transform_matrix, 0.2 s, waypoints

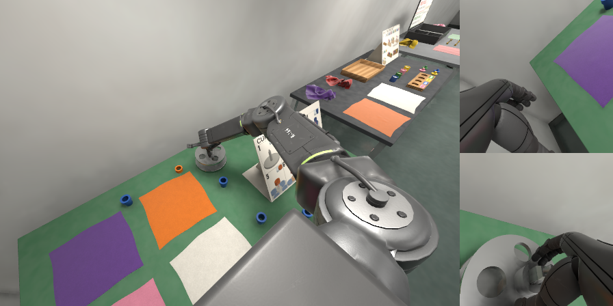R 626 -355 930, 2 -2 -100, 78 -62 2, 53, tips 13 7 104, 20 72 105, 6 72 106, -8 34 55, -18 33 50. L 369 433 1000, 0 0 -100, -100 0 0, 81, tips 13 10 103, 18 -89 104, 3 -90 105, -11 -90 102, -24 -88 86. Base. Head -40 48. Camera 114 -50 1567, 51 -43 -74, -64 -77 0
right matrix: 0.625 0.781 0.017 0.626 0.781 -0.624 -0.018 -0.355 -0.004 0.025 -1.000 0.930; gripper: 0.053; thumb: 0.013 0.007 0.104; index: 0.020 0.072 0.105; middle: 0.006 0.072 0.106; ring: -0.008 0.034 0.055; little: -0.018 0.033 0.050
left matrix: 0.000 -1.000 -0.002 0.369 -1.000 0.000 -0.002 0.433 0.002 0.002 -1.000 1.000; gripper: 0.081; thumb: 0.013 0.010 0.103; index: 0.018 -0.089 0.104; middle: 0.003 -0.090 0.105; ring: -0.011 -0.090 0.102; little: -0.024 -0.088 0.086
base: 0.000 0.000 0.000
head: -0.696 0.839

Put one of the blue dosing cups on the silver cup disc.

right matrix: 0.625 0.781 0.017 0.626 0.781 -0.624 -0.018 -0.355 -0.003 0.024 -1.000 0.946; middle: 0.006 0.072 0.105; little: -0.017 0.033 0.049
left matrix: 0.000 -1.000 -0.002 0.369 -1.000 0.000 -0.001 0.433 0.001 0.002 -1.000 1.000
